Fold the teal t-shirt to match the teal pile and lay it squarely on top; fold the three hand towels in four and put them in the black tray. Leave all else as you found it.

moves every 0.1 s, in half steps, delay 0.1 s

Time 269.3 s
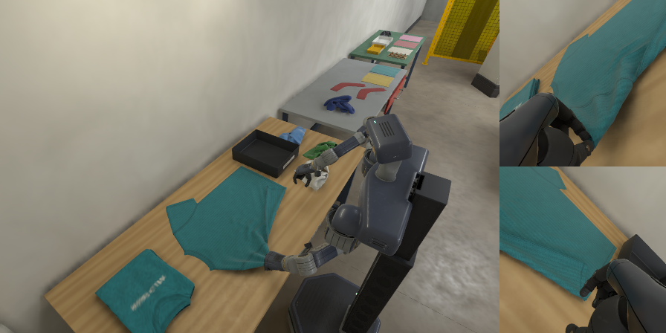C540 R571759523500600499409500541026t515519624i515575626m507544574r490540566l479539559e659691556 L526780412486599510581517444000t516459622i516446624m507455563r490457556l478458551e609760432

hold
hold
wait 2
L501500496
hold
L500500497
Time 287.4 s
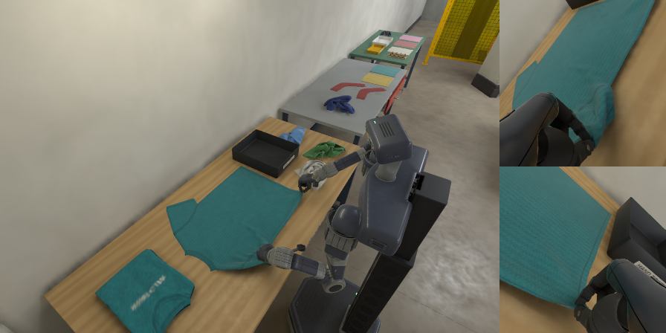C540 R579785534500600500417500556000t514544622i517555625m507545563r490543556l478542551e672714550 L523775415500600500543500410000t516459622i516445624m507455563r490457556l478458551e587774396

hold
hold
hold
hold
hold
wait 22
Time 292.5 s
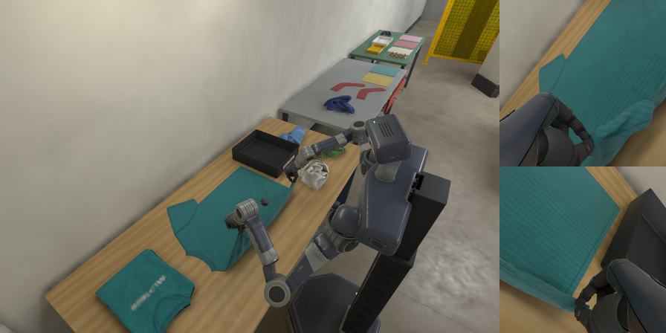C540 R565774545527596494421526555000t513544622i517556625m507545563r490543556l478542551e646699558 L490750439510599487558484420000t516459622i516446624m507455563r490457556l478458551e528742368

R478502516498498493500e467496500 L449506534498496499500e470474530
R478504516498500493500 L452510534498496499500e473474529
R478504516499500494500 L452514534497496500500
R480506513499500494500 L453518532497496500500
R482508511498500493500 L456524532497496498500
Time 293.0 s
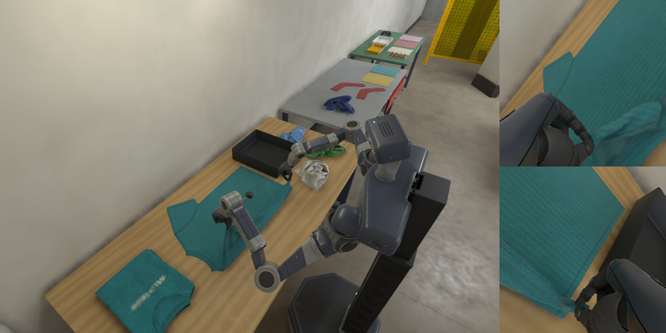C540 R558775549534594492422533554000t513544622i517556625m507545563r490543556l478542551e637698558 L476753449512598484560480423000t516459622i516446624m507455563r490457556l478458551e520735377

R480510513498498493500 L457526530497494498500
R480510513499498494500 L460530530
R483512510499500494500 L462534527498496499500
R486514509500500493500 L465536523498494499500
R486516509500498493500 L467536523497496500500
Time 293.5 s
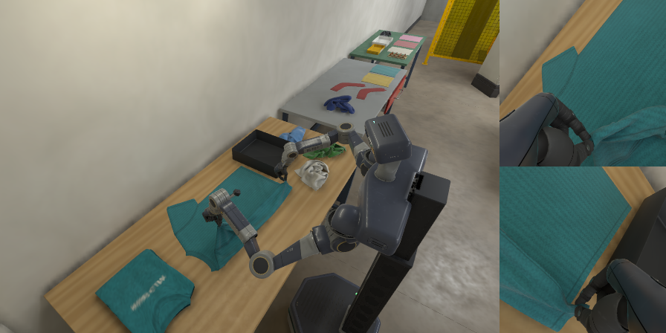C540 R553779553540591491424539552000t513544622i517556625m507545563r490543556l478542551e629701557 L464762457516597482563476426000t516459622i516446624m507455563r490457556l478458551e516732387

R487516508499498494500 L473540519497496500500
R490516507499500494500 L475542516498496499500
R492516507499500494500 L479544514498496499500
R491518506499498494500 L482542514498496499500
R494518505499498494500e476508492 L487542510498496499500
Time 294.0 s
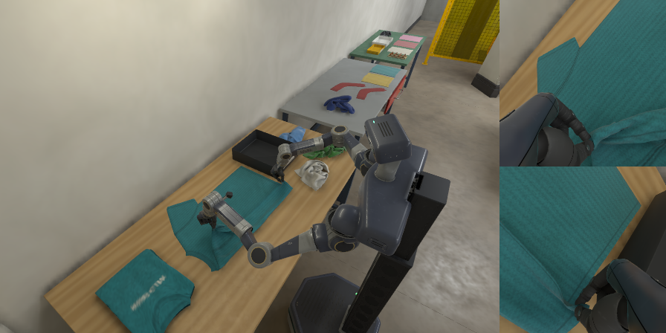C540 R550784555546588490426544551000t513544622i517556625m507545563r490543556l478542551e622704556 L456774463519596480565473429000t516459622i516446624m507455563r490457556l478458551e515731396

R496516502498498493500e476504492 L490540507498496499500
R497514500 L494540505498496499500
R497514500498500496500 L495538504498496499500
R499514502499500494500 L499536502498496499500
R500514500 L500532500497498500500
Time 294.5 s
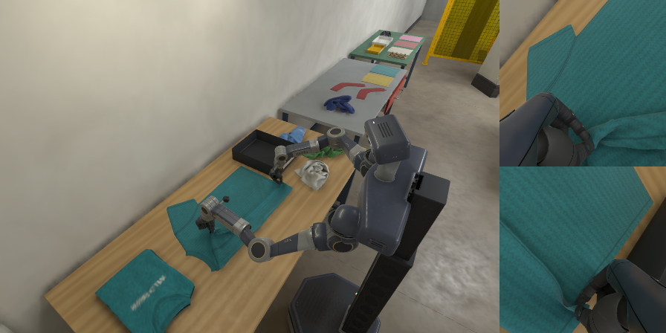C540 R548788556550586489428548549000t513544622i517556625m507545563r490543556l478542551e617706554 L454784465521595479567470432000t516459622i516446624m507455563r490457556l478458551e515732403

L500518500
hold
hold
hold
hold
R501498498503500502500t506530484i506467481m500500501 L501498498502500501500t503473487i506527486l500500499
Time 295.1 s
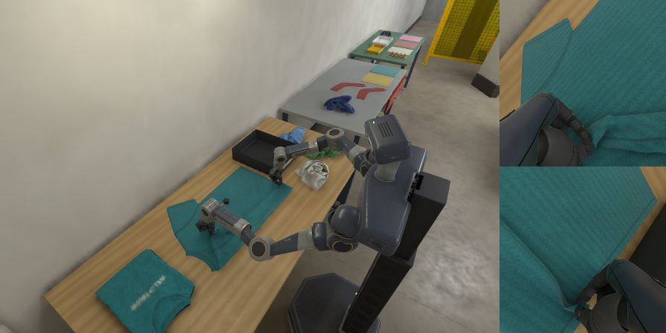C540 R548790556551585489428549549000t513544622i517556625m507545563r490543556l478542551e616708553 L453789465521595478568469433000t516458622i516446624m507455563r490457556l478458551e516733404

R501498498505500506500t504515493i503480491m500501503r500498503l501498502 L503498500505500504500t502477490i504523489
R503498500506500509500t503497501i500497499m500499506r500499505l500499504 L504498498505500504500t501484493i503517492m500500502r500500502l500501501
R503496500506500509500t502490502i499504500m499498509r500498506l500498505 L502498497505500504500t500498499i501504498m500501505r500501503l501501503
R501496498506500509500t502488502i498507500m499499508 L501498498505500504500t499509501i499494501m500503508r500502508l501502507
R500498500506500509500t501490501m500500502r500500502l500500502 L500496500504498505500t499510502i499493502m500501508r500501505l500501505
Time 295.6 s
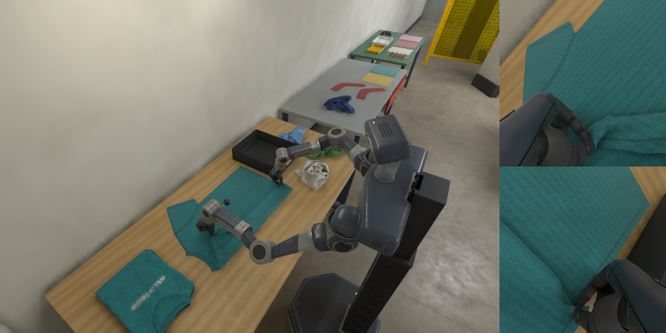C540 R548790556547588493426543551000t514540623i517556625m507544570r490541561l478540555e619707554 L453789465519596481568473432000t516459623i516445624m507455565r490458558l478459552e516735402

R499498502506500509500t500493500i499505500m500500502r500500502l501500502 L500496500504498505500t498513502i498489502
R497496500506500509500t500496500i499504500r500500502 L500498500506500505500t499506500i499495500m499499503r500500502l500500502
R496496502509500512500t500497500i500504500r500500502l500500502 L500496500507502508500t500505500i500495500m499500502
R493496502512500517500t500496500i500505500r500500502l500500502e510494503 L497492500508500509500t500501500i500499500r500500502
R490496503514500521500 L492490501510500510500t500504500i500495500r500500502l501500501
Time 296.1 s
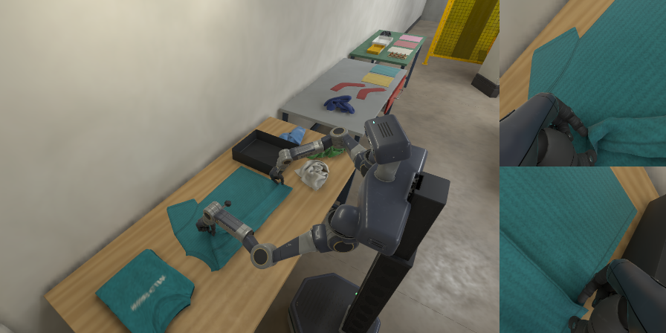C540 R547789557538593499422533554011t515528624i515565625m506544575r490541564l479539558e622707555 L452788465514598486570480431011t515472624i515435626m506456574r490459564l478461558e518738399

R488494503514500521500t500497500i500503500 L490486500512500511500i499497500
R489494502511500518500 L491484498510500510500t501504500i500496500r500501501
R494490498508500516500t500498500i499502500 L494482498507500508500i500497500
R496486495506500512500 L497480498504500505500t500502500
R496480495504500511500t500498500i500502500e508488503 L497478498505500504500t500502500i500498500
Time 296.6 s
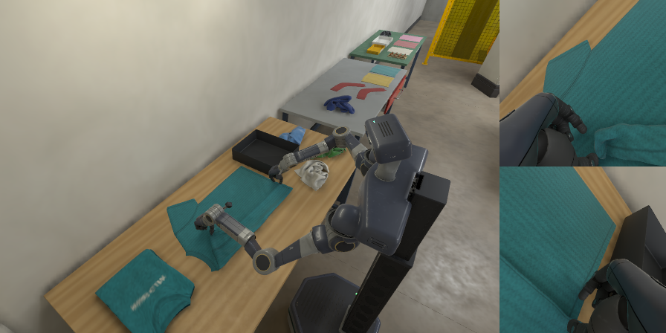C540 R543788558522597509418514556016t515525624i516569625m506544575r490541566l478539560e626706556 L449785466506600494571492430017t515476624i515431626m506457574r490460566l479461559e520740395

R498472496503500510500e508484503 L497476498505500504500
R499466494504500508500t500498500i500502500 L500476497504500505500i500499500
R498462493504500508500 L501472496504500505500t500501500
R498462493503500510500 L501474496505500504500
R501476496 L501482498
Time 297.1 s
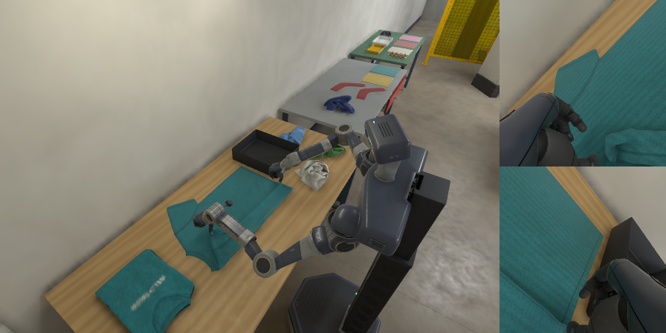C540 R541780557512598514417503556021t515522624i515572625m506544575r490541566l478539560e629703557 L448778465501600499571499430021t515478624i516428626m506457574r490460566l479461559e520740393

R502492497
hold
hold
hold
L514498498500490500500e502502494
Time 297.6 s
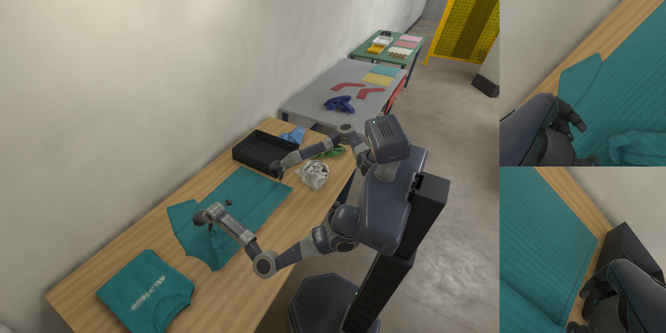C540 R541777556510599514417500556021t515522624i515572625m506544575r490541566l478539560e630702557 L448776465500600500571500430021t515479624i516428626m506457574r490460566l479461559e520740392

L524498498500480500500e507510490
L528500499500476500500e512516494
L530502500500474500500e515518496
L531506499500470500500e514518501
L532506497500468500500t500499500
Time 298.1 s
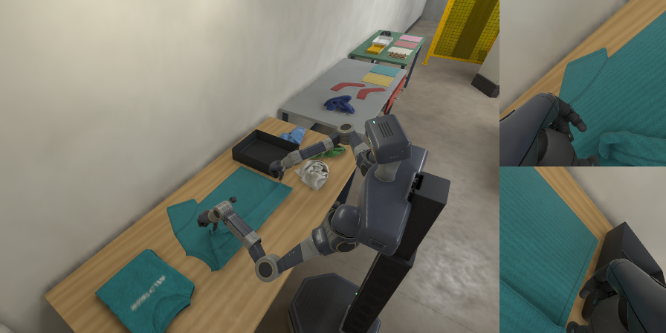C540 R541777556510599514417500556021t515522624i515572625m506544575r490541566l478539560e630702557 L454777465500600500582500443021t515479624i516428626m506457574r490460566l479461559e522744390

L531506496500468500500
L528508496500466500500
L525508497500464500500
L524510495498464499500i500501500
L520512493498464499500
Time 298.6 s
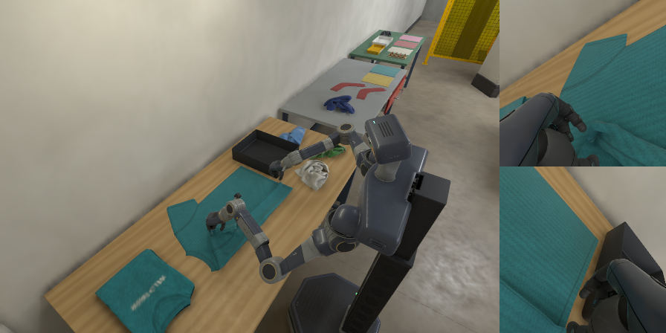C540 R541777556510599514417500556021t515522624i515572625m506544575r490541566l478539560e630702557 L461779464500600501596501473020t515478624i516428626m506457574r490460566l479461559e526749392

L518514493500466500500
L515516494499466502500e502504517
L515518494500468500500e500500517
L510520493500470500500
L508528493498472499500
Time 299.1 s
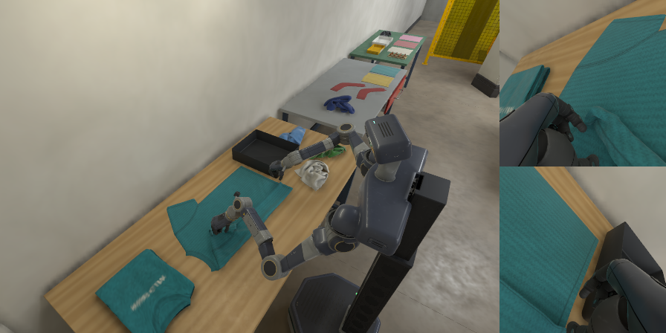C540 R541777556510599514417500556021t515522624i515572625m506544575r490541566l478539560e630702557 L465783463500600501600500506020t515478624i516429626m506457574r490460566l479461559e528751396

L503532492500476500500
L502530491500480500500
L502520494500488500500
hold
hold
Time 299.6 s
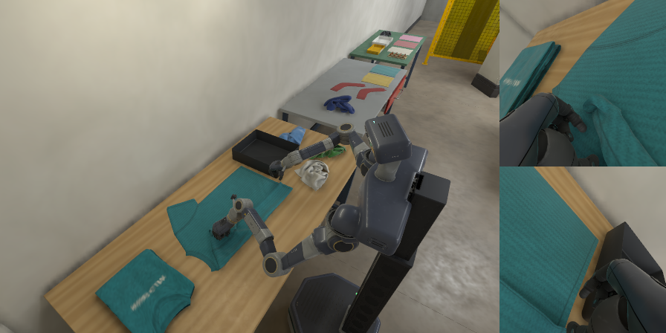C540 R541777556510599514417500556021t515522624i515572625m506544575r490541566l478539560e630702557 L466791461500600500597500526020t515478624i516429626m506457574r490460566l479461559e530753399

hold
L498498509
L494500518
L493500522
L495500524
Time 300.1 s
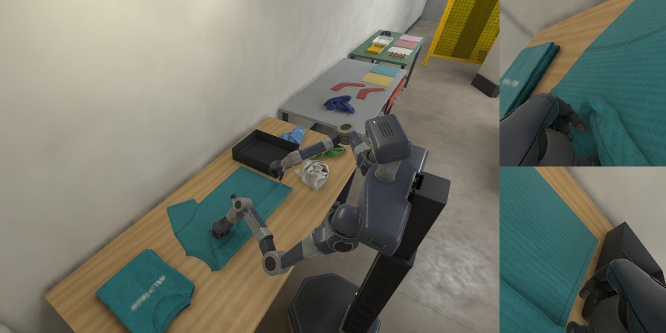C540 R541777556510599514417500556021t515522624i515572625m506544575r490541566l478539560e630702557 L466791463500600500597500526020t515478624i516429626m506457574r490460566l479461559e529752401

L496498522
L494498521499498502500
R501498498 L494498521499498504500
L493498522
L494498521500500503500i499500500
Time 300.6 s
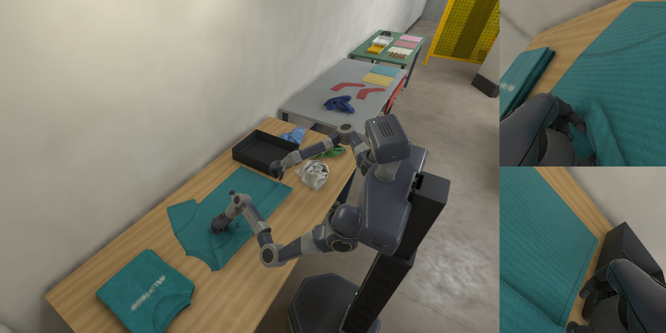C540 R541777556510599514417500556021t515522624i515572625m506544575r490541566l478539560e630702557 L464791469499600500596501527020t515478624i516429626m506457574r490460566l479461559e527749407

L494496521499500504500
L494496521
L494498521500502503500
L493498522499502504500
L493498522
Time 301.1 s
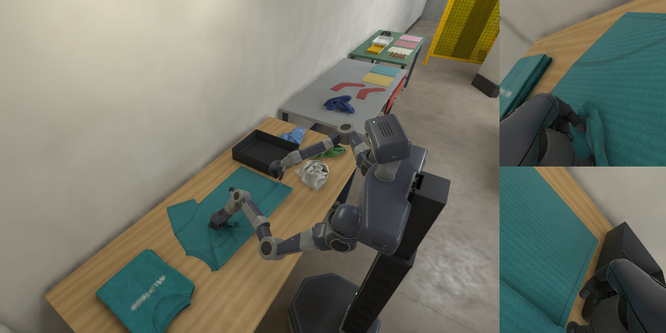C540 R541777556510599514417500556021t515522624i515572625m506544575r490541566l478539560e630702557 L462791476496600499596504527020t515478624i515429626m506457574r490460566l479461559e526746413

L493498525500500503500
L492498527499500504500
L493498522
L496498519500500503500
L499496512500502503500
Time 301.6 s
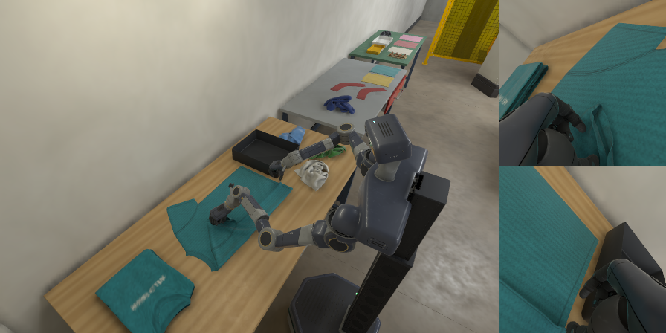C540 R541777557510599514417500556021t515522624i515572625m506544575r490541566l478539560e630702557 L459791484493600498596507526020t515478624i515428626m506457574r490460566l479461559e526742421

L499492504500504503500
L499484502500506503500
L500476500500508500500
L500470500500510500500
L501468498500508500500e489490492
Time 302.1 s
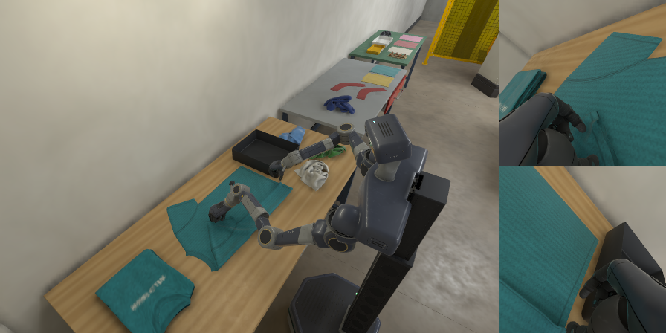C540 R541777556510599514417500556021t515522624i515572625m506544575r490541566l478539560e630702557 L458788486491600498597509522020t515478624i515428626m506457574r490460566l479461559e525741422

L502480497
L501492498
hold
hold
hold
R502486494499498502500t500501500i500501500 L505482486501510498500
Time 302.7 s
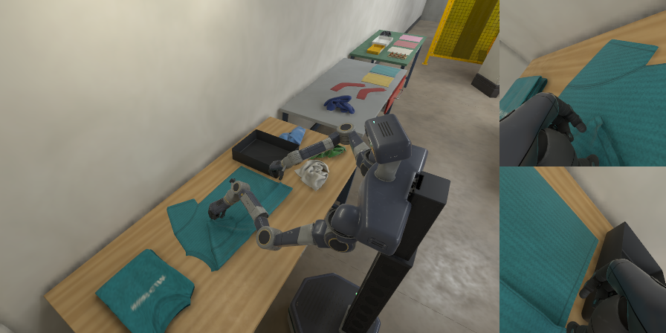C540 R541777556510599514417500556021t515522624i515572625m506544575r490541566l478539560e630702557 L458784486491600498598509518020t515478624i515428626m506457574r490460566l479461559e524740420

R504472488496496502500 L508466476501518496500
R506464485495494504500t500505500i500496500m500500499r500500499l501500499 L510456467499522494500
R508462483494494505500t500500501i500498500r500499500l501500500e518480503 L509452464500526493500e494504478
R509462482494494505500t500504500i500497500e519478502 L512452461500528493500e491502448
R510460480492492504500t500498500i499500500m500500501r500500501e522480501 L515452456500530493500e485498441
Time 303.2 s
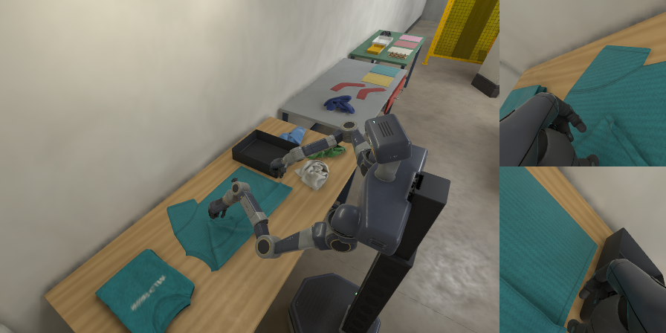C540 R542771554506599510415500553017t515524624i515570625m506543574r490540565l479539559e634698558 L460775480495600499600505502020t515478624i515428626m506457574r490460566l479461559e523742411

R513460477492492504500e524482501 L516450449500532493500
R514458478495492504500i500501500 L517448445501532496500
R517460475496492502500 L520450440500534497500
R518462473497492500500 L523450437498536499500
R519462472497492500500 L522452434498536499500
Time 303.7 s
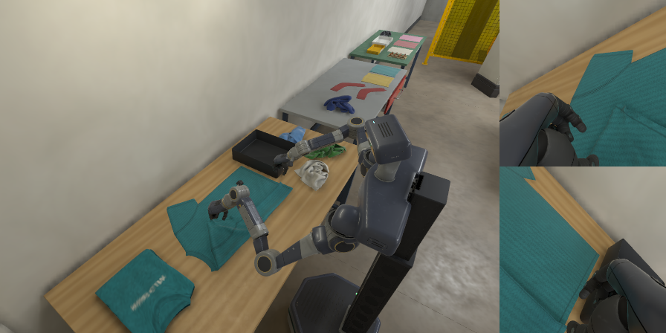C540 R545760548502600505412500547020t515523624i515571625m506543574r490540566l479539560e641693558 L464761466499600500596501471020t515478624i515428626m506457574r490460566l479461559e522743394

R521462473497492500500 L524454433501534498500
R522464471497494500500e520476497 L526456429501534498500e511496443
R525466471496494502500e521476496 L527458428498534499500
R525468471496492502500e521488496 L526460427498532499500
R525470474497492500500e521506498 L524464428501532498500
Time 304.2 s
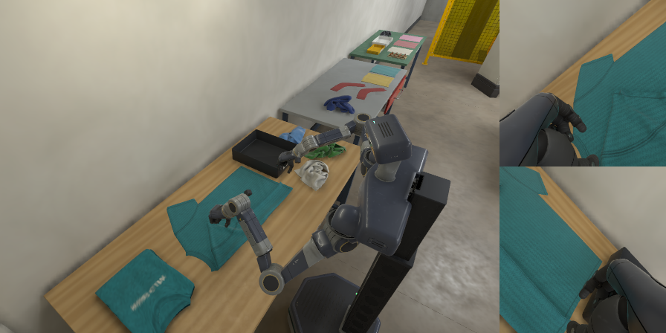C540 R550750540501600503409500540020t515522624i515571625m506543575r490540566l479539560e647687557 L471749447499600500581501441020t515478624i515428626m506457574r490460566l479461559e525744378

R525472474497494500500e522518501 L524468433501530498500
R524476475497494500500e516514499 L524470435498526499500
R523480477497494500500e517500498 L521474438498524499500
R520484480 L518480446500520500500
R511490488500498500500 L511488468500512500500
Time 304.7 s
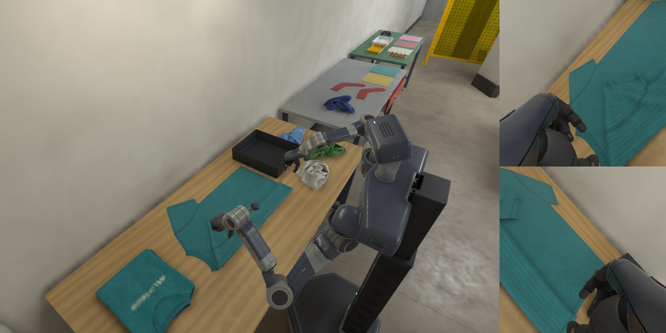C540 R556743533500600501406500535020t515522624i515571625m506543575r490540566l479539560e653688557 L477741430499600500564500423020t515478624i515428626m506457574r490460566l479461559e529742366

R504496495
L503500500500500497500
R502500501
hold
hold
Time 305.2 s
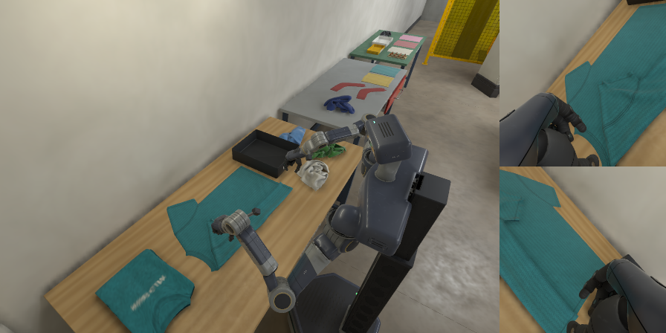C540 R557741531500600500406500534020t515522624i515571625m506543575r490540566l479539560e654688556 L478739425500600500558500418020t515478624i515428626m506457574r490460566l479461559e530742364

R504498498
hold
hold
L494510501500490500500
L489522502500480500500t500499500i500501500
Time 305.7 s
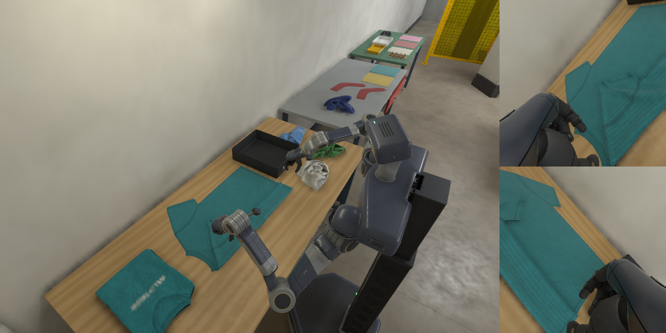C540 R558741531500600500406500534020t515522624i515571625m506543575r490540566l479539560e654688556 L479739425500600500558500418020t515478624i515428626m506457574r490460566l479461559e530742364

L489528502500476500500
L489530502499472502500i500502499
L488534503499470502500i500501500
L485536504500468500500i500502500
L485540504500466500500t500495499i500505499m500500499r500500499
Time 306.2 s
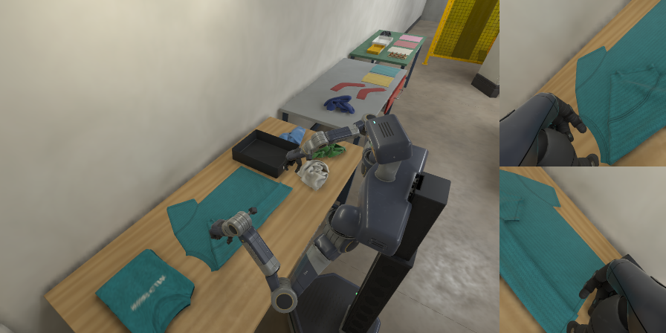C540 R558741531500600500406500534020t515522624i515571625m506543575r490540566l479539560e654688556 L475747426500600500576500435019t515477624i515430625m506457574r490460566l479461559e533747366

L486542505500464503500t499500500i500501500m500499500
L486544505499464502500t500500501
L485546504500462500500t500501500i500499500m500500501
L486546502500462500500e511516516
L488546503499464502500r500500501e511514516
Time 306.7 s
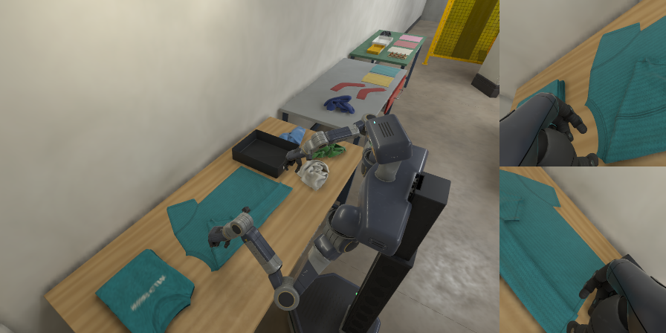C540 R558741531500600500406500534020t515522624i515571625m506543575r490540566l479539560e654688556 L470758427500600500592500461017t515476625i515431626m506456574r490460566l479461559e537754371

L489546504499464502500e510516520
L489546504499464502500e507516523
L489546504500464500500e506514522
L491544506500466500500e503510522
L492542504499470502500e503508520
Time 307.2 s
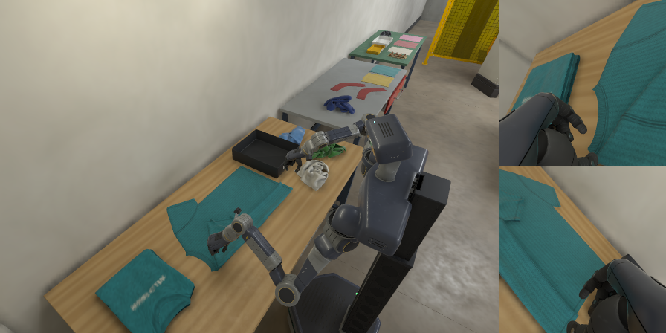C540 R558741531500600500406500534020t515522624i515571625m506543575r490540566l479539560e654688556 L466772428500600500600500499016t515476624i515431625m506457574r490460566l479461559e540758377

L493540502499472502500
L495536504502474501500
L496530502502478501500
L497516500500488500500
hold
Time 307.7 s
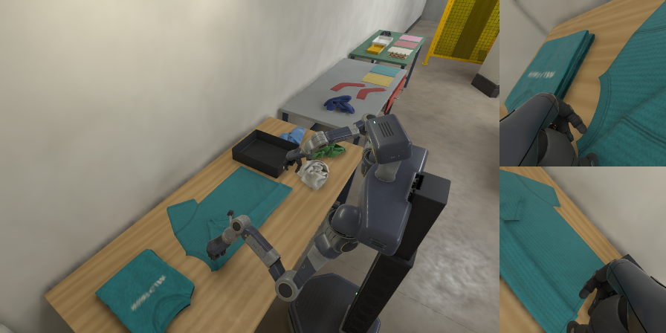C540 R558741531500600500406500534020t515522624i515571625m506543575r490540566l479539560e654688556 L464783429500600500597500525016t515476624i515431625m506457574r490460566l479461559e541760382

hold
hold
L499506502499496502500
L498516506499492502500
L500520507499492502500
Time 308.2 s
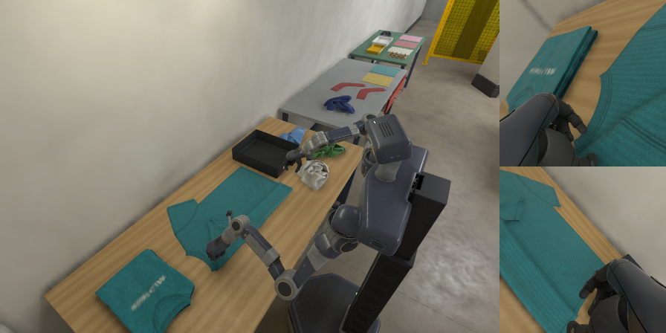C540 R558741531500600500406500534020t515522624i515571625m506543575r490540566l479539560e654688556 L463785430499600500596501528016t515476624i515431625m506457574r490460566l479461559e540760383

L499518504500492503500
L499518502502492501500
L500518500500494500500
L500518500499496502500
L502518501
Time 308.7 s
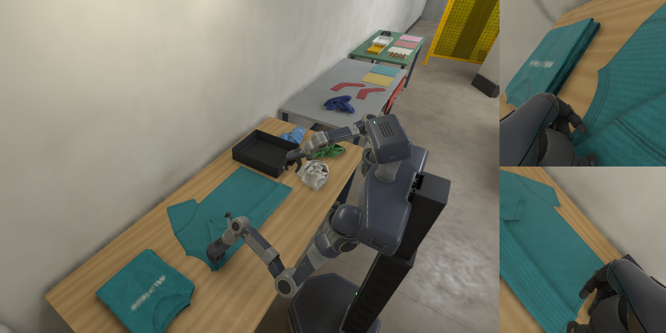C540 R558741531500600500406500534020t515522624i515571625m506543575r490540566l479539560e654688556 L463791431499600499594502535016t515476624i515431625m506457574r490460566l479461559e541761385

L503510500
hold
Lt500500501
L501502498
Lt500498500i499502500
Lt501495499i501506499m500500499r500500499
L503502500t500497500i500502500m500499500
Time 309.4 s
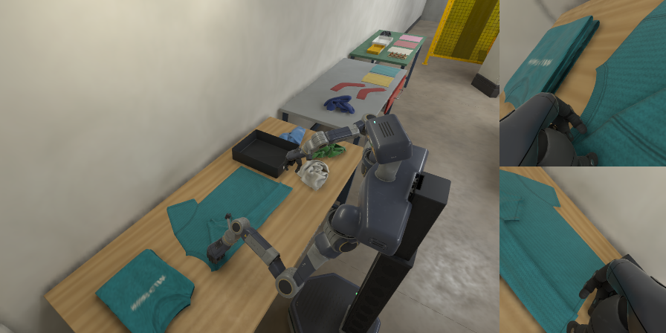C540 R558741531500600500406500534020t515522624i515571625m506543575r490540566l479539560e654688556 L463792431498600499594502535016t515475624i515431625m506457574r490460566l479461559e542761385

L506500499t500495499i500504499
L506500499t501484496i501514496m500500498r500499498l500500498
L506502499t503472490i504526490m500500497r500500497
L504500501t504468485i506530485m500500497r500500497l500500497
L504498501t504475487i505523488m500500497r500500497
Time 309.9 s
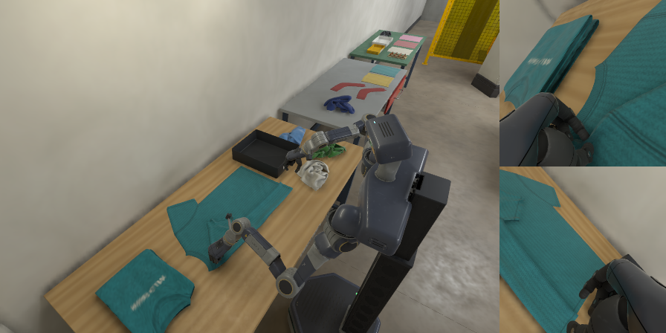C540 R558741531500600500406500534020t515522624i515571625m506543575r490540566l479539560e654688556 L464793431498600499594502535000t516460621i517446622m506456572r490460564l479461558e542762385

L506498502t504474487i505524488m500500497r500500497l501499498
L509498502t504472486i506526486m500500497r500500497l501499498
L509498502t504471484i506527484m500500497r500500497l500499498
Lt504469483i506529483m500500497l500500498
Lm500500497r499499498l500500498
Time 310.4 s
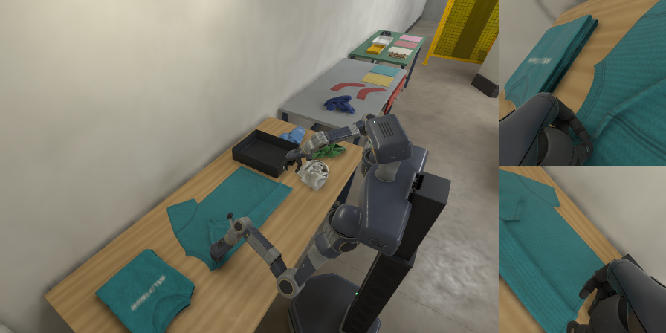C540 R558741531500600500406500534020t515522624i515571625m506543575r490540566l479539560e654688556 L465793432498600499594502535000t516459622i517446623m506456567r491460559l479459554e543762385

L501500498m500500497l500499498
Lt504468483i506530482r500499498
Lm500499498r500499499l500499499
Lt504468482r500499499
Lt504467482i506531481r500498499
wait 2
L505494494501500498500
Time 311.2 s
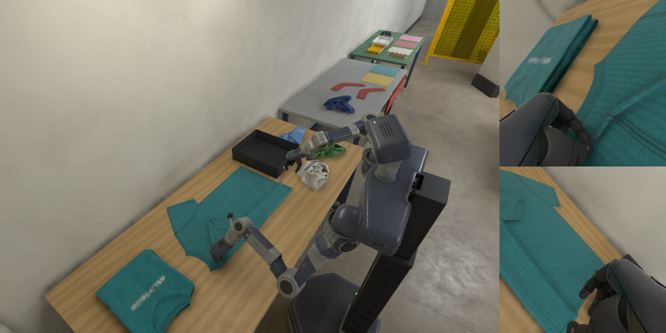C540 R558741531500600500406500534020t515522624i515571625m506543575r490540566l479539560e654688556 L465793432498600499594502535000t516459622i517446623m506455563r490457556l478458551e543762385

L510488487i506532480r499500500
L512486487
L512486487501500498500t505467481
L512486487e498498489
L510486487e497498490
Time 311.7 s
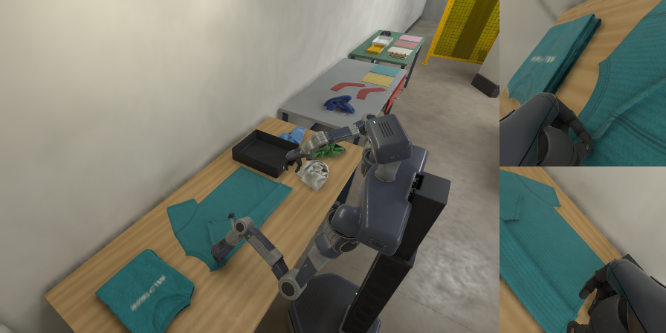C540 R558741531500600500406500534020t515522624i515571625m506543575r490540566l479539560e654688556 L467790430499600500594501535000t516457622i517447623m506455563r490457556l478458551e545763384

L506490492
hold
hold
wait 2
L505498494500504500500
L508496489500510500500
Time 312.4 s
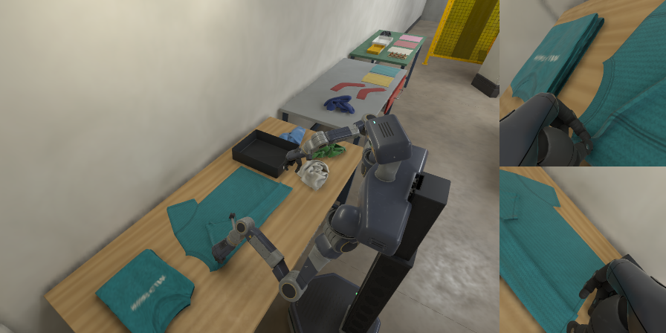C540 R558741531500600500406500534020t515522624i515571625m506543575r490540566l479539560e654688556 L469788428499600500594501535000t516457622i517447623m506455563r490457556l478458551e545763383

L511498486500512500500
L512498484500512500500
L512498484501514498500
L512498484500516500500
L515500484500518500500
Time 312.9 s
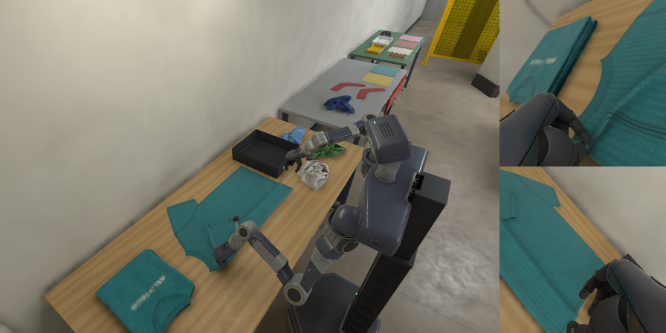C540 R558741531500600500406500534020t515522624i515571625m506543575r490540566l479539560e654688556 L471788425500600500597500525000t516457622i517447623m506455563r490457556l478458551e550765380

L514502485500518500500
L511504486500518500500
L511506486500518500500
L510506487500516500500
L508506489500514500500
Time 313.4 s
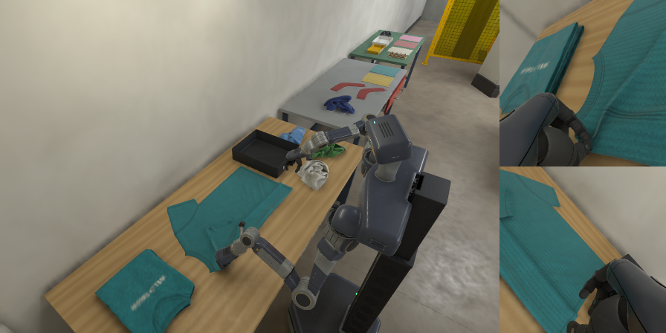C540 R558741531500600500406500534020t515522624i515571625m506543575r490540566l479539560e654688556 L474789421500600500600500508000t515457622i517447623m506455563r490457556l478458551e558768377

L506504492
hold
hold
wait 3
L502500494t505471484i506529483
L503502490t504475488i505525487
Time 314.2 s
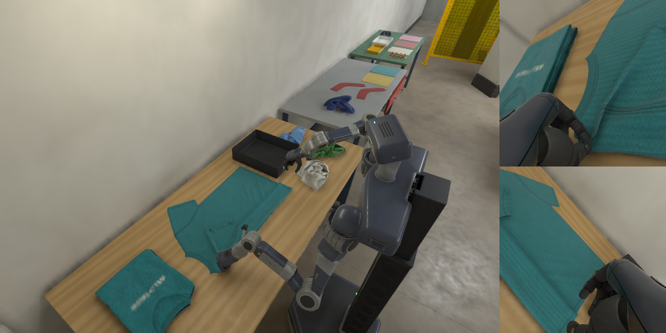C540 R558741531500600500406500534020t515522624i515571625m506543575r490540566l479539560e654688556 L475790419500600500600500502000t515457622i517447623m506455563r490457556l478458551e561769377

L502502491t503482492i503519491m500500502r500501502l501501501
L499500494t502497498i501504498m500501505r500501504l501503503
L498498496t501509501i499492501m500503508r501503507l501502507
L498498496t500509502i498492502m500501508r500501507
L497500498t500513502i497487502l500500504
